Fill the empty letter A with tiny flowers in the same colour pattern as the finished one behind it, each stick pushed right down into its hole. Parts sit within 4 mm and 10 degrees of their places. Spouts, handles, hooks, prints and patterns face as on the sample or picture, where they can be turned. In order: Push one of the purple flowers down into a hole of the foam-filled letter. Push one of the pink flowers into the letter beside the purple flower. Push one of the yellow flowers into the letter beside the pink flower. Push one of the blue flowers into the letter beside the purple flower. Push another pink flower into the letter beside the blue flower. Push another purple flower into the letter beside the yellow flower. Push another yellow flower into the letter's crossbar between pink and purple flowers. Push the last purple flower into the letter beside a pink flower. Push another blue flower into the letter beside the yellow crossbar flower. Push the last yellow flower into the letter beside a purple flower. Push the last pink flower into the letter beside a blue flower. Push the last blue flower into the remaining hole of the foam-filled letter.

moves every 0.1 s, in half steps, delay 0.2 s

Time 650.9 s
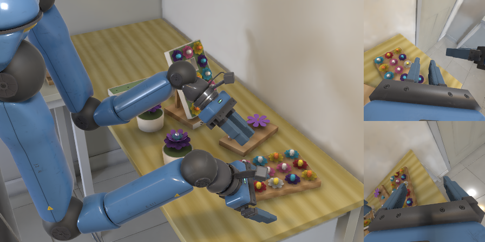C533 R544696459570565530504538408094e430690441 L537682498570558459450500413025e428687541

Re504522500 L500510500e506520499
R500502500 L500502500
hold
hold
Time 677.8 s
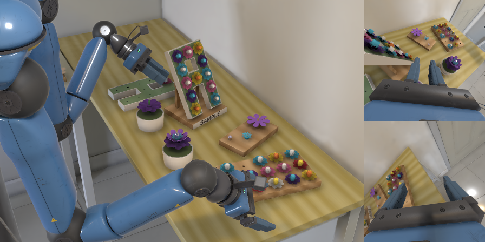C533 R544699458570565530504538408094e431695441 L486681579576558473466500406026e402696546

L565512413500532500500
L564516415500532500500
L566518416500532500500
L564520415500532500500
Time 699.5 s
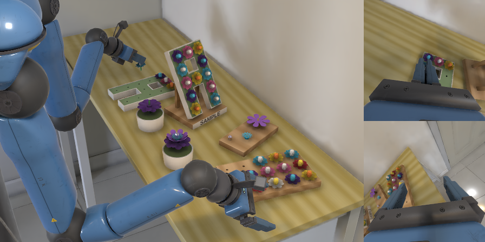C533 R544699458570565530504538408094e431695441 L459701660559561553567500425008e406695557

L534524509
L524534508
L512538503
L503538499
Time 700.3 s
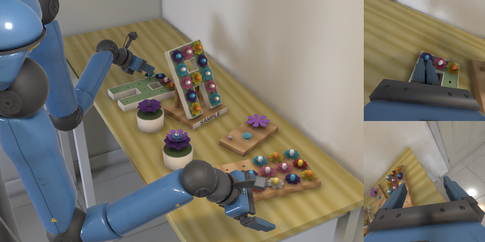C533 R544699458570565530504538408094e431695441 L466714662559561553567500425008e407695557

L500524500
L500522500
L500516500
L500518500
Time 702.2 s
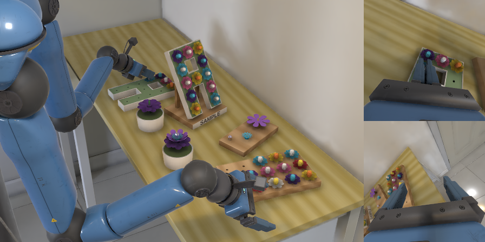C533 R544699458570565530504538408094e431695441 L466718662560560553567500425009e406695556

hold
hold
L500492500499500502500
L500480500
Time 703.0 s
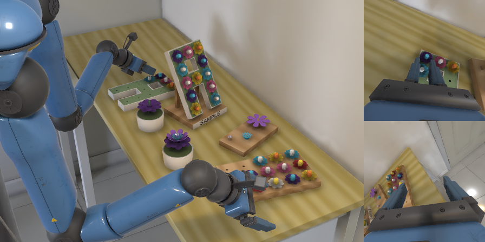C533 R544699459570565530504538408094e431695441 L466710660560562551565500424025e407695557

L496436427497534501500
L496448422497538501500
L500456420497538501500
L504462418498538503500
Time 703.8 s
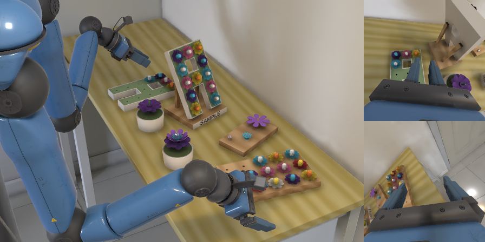C533 R544699458570565530504538408094e431695441 L466688627575565513518499402025e406695555

L532478402499538502500
L541482400497538501500
L549488401498538499500
L557494401498534499500
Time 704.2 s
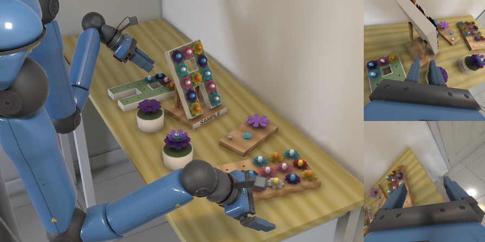C533 R544699458570565530504538408094e431695441 L474683603574566488485499401025e406696554

L562500404498530499500
L567502407499528497500
L571506412499524497500
L574512414498522496500
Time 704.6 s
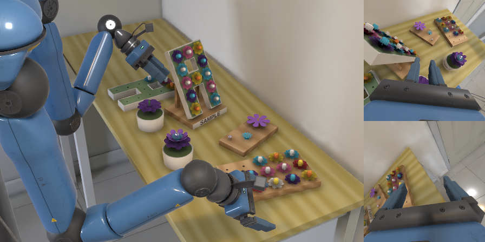C533 R544699458570565530504538408094e431695441 L486683585571565474466499406025e407696552

L578516419498518496500
L579518422498516496500
L580518425498516496500
L580520427498514496500
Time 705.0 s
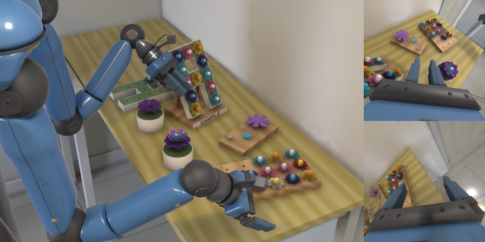C533 R544699458570565530504538408094e431695441 L503686566567564463453499412025e410696552

L581522426498512496500
L581522426499512494500
L582522428500512496500
L582524428499512497500
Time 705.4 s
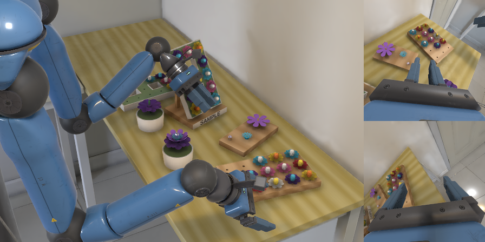C533 R544699458570565530504538408094e431695441 L521691550565562456444500417025e418695553

L581524426497512498500
L581524426498512496500
L579526429499512497500
L574530430498512499500
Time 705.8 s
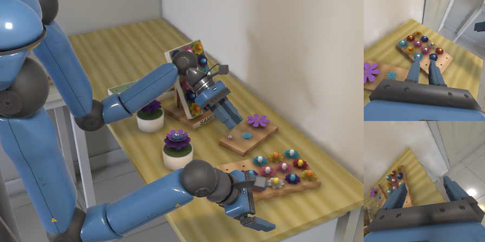C533 R544699458570565530504538408094e431695441 L539696534561560449436500423025e430692552

L565532437498510499500
L557534446499508497500
L541536460499506497500
L526538474500504500500
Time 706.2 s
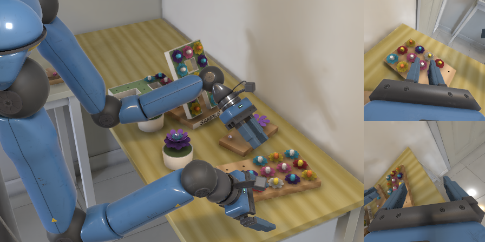C533 R544699458570565530504538408094e431695441 L554703521557560444430500429025e442687550

L513532487500502500500
L505520496
L501510498
hold
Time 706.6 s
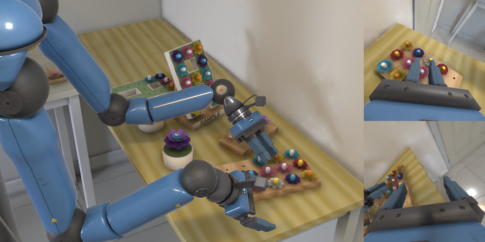C533 R544699458570565530504538408094e431695441 L557710517556559442429500430025e445686549

hold
L500512500
L500524500
L500528500
L500526500
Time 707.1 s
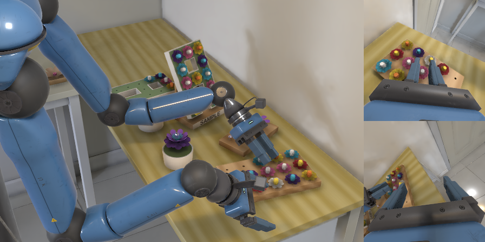C533 R544699458570565530504538408094e431695441 L557713517556559442429500430025e445686549

L500522500
L500514500
hold
hold
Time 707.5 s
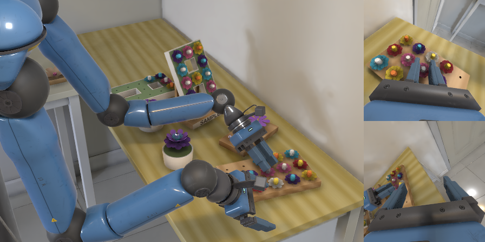C533 R544699458570565530504538408094e431695441 L557718517556559442429500430025e444686548

L500498500500500500484
hold
hold
hold
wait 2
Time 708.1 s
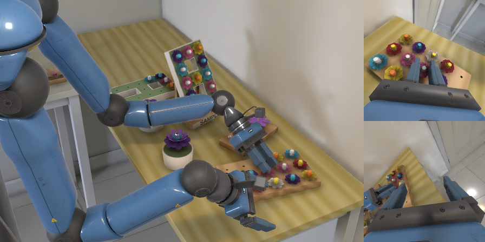C533 R544699458570565530504538408094e431695441 L557718517556559442429500430015e444686548

hold
L498494499
L498486499
L500476500
L499466502
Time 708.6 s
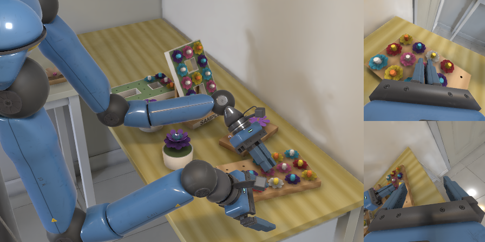C533 R544699458570565530504538408094e431695441 L557717517556559442429500430010e444686548

L493452507
L483444516500496500500
L464444532500490500500
L445450546500486500500
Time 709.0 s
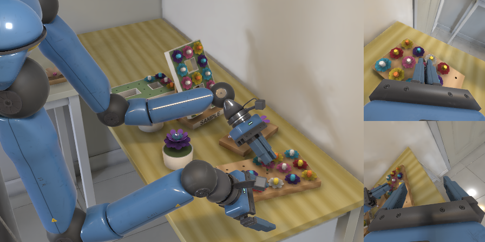C533 R544699458570565530504538408094e431695441 L556708518557559443429500430009e443687549

L433460559500484500500
L425470569500482500500
L421476571498480499500
L421480571500480500500
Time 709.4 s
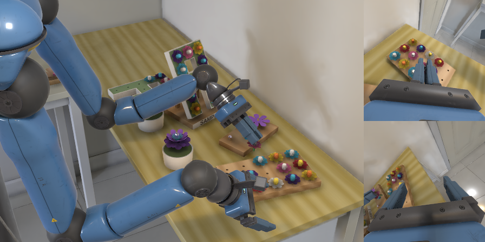C533 R544699458570565530504538408094e431695441 L544698529563559450438500422009e430692551

L421482571500482500500
L421482574500482500500
L421480574499482502500
L421480574499482502500
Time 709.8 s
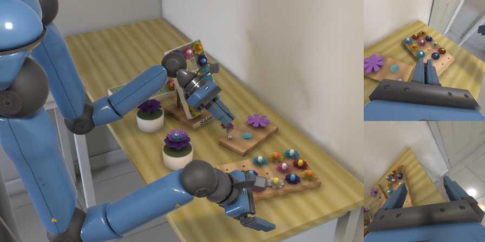C533 R544699458570565530504538408094e431695441 L526693545570559460450500413009e414695550

L421480574499482502500
L423478575500482500500
L424478577502480501500
L425482578501480503500
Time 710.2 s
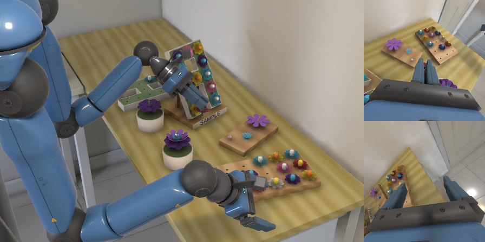C533 R544699458570565530504538408094e431695441 L508688562575559469463499407009e403696547

L426484581499478502500
L427484584500476500500
L430488586500476500500
L432494590500474500500
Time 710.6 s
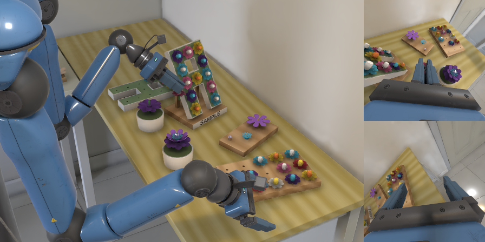C533 R544699458570565530504538408094e431695441 L491684579578559482478499402009e400696543

L437498595502470501500
L439502599501466503500
L444508602500464500500
L449516600500464500500
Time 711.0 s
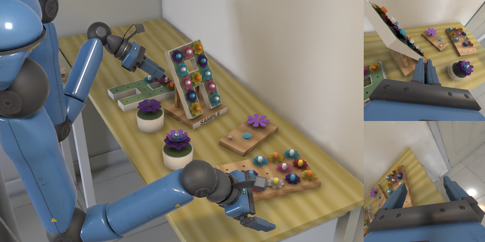C533 R544699458570565530504538408094e431695441 L476682599580560499500499400009e402696543

L457520600502462501500
L462524599502462501500
L466530597500462500500
L470534594500460500500
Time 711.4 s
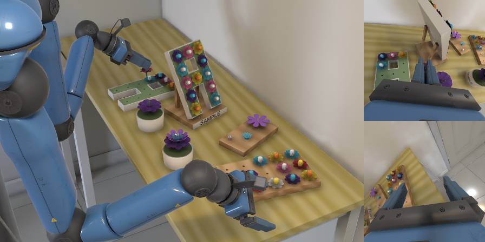C533 R544699458570565530504538408094e431695441 L466686621577560521527499404009e403696546

L474538592502462501500
L476540588503464499500
L480542577503466499500
L485544566502470501500
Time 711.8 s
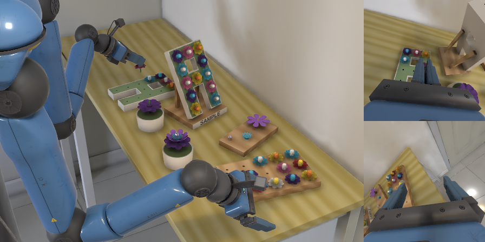C533 R544699458570565530504538408094e431695441 L459694644567559544556499417009e404696548

L490542550502478501500
L492538535502484501500
L497528520
L499518509500496500500
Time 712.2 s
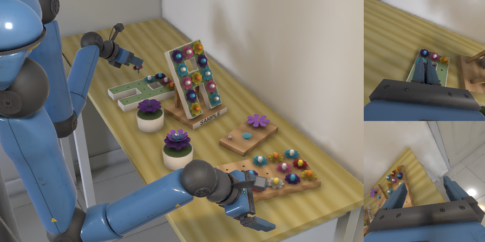C533 R544699458570565530504538408094e431695441 L456702654559559555568500427009e404696549

hold
L500504500
hold
hold
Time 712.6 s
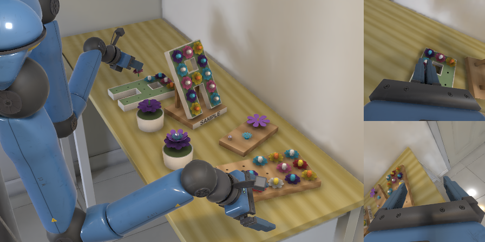C533 R544699458570565530504538408094e431695441 L456706656557559557571500429009e404696549

L498516499
L496532500
L497532501
L500526500
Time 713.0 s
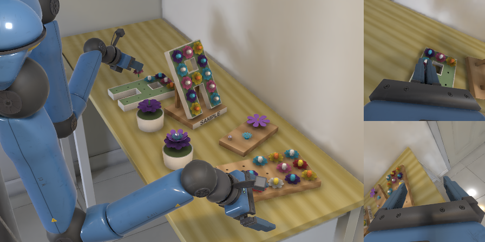C533 R544699458570565530504538408094e431695441 L456708656557559557571500429009e404696548

L500520500
L500516500
L500520500
L498526499
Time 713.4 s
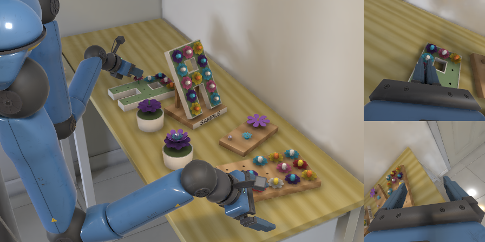C533 R544699458570565530504538408094e431695441 L456714656557559557571500429009e403696547

L498524499
L500520500
L500518500
hold
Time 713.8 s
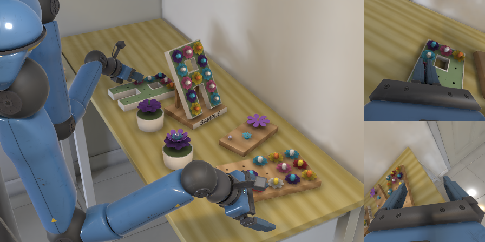C533 R544699458570565530504538408094e431695441 L456718656557559557571500429009e403696546

L499510502
L499502502
L499498502
hold
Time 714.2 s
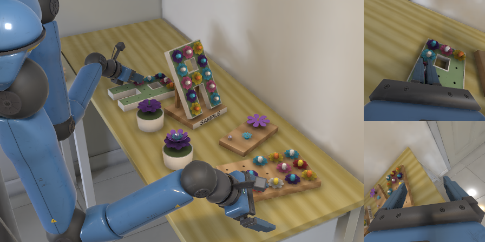C533 R544699458570565530504538408094e431695441 L456719656558558557571500429010e403696546

hold
hold
L500500500500500500500
hold
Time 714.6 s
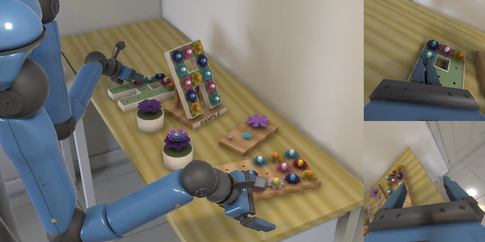C533 R544699458570565530504538408094e431695441 L456718656557559557571500429010e403696546

hold
hold
L500500500500500500500
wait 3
L500500500500500500516
hold
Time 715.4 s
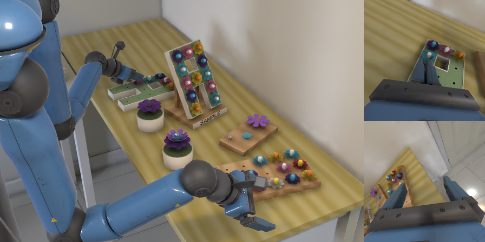C533 R544699458570565530504538408094e431695441 L456718656558558557570500429009e403696546

hold
hold
hold
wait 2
L500494500499500502500
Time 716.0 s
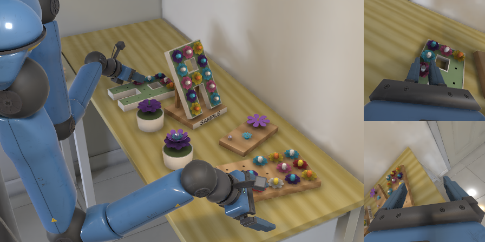C533 R544699458570565530504538408094e431695441 L456718656558558557570500429025e403696546

L500484500
L500464496500502500500
L500446488500506500500
L504430472500512500500
L508422449500522500500
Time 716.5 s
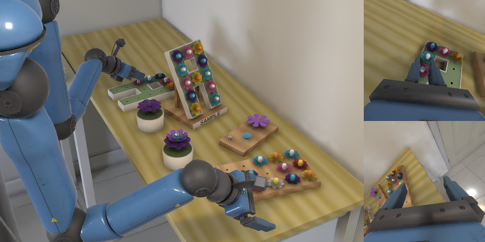C533 R544699459570565530504538408094e431695441 L456713655558559556570500428025e403696547

L514426429500530500500
L518436417498534499500
L522448412498538499500
L524456412498538499500
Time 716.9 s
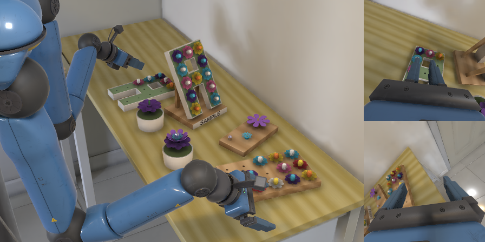C533 R544699458570565530504538408094e431695441 L458696643567559545556500417025e403696545

L529462412498538499500
L533468410500538500500
L539474407500538500500
L547480405498538499500
